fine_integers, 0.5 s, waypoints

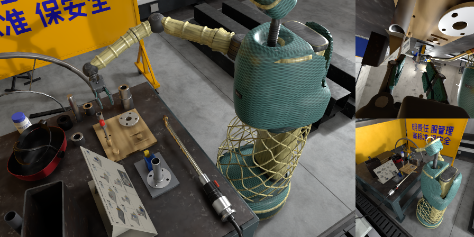R 849 -314 195, -12 90 -43, -99 -13 0, 53. Base. Camera 852 953 1226, -22 -67 -71, -93 37 -6
84851,-31383,19461,-16391,14403,10400,5337,0,0,0

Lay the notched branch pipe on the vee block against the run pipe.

90974,-36536,12822,-15067,13191,11596,5337,0,0,-2
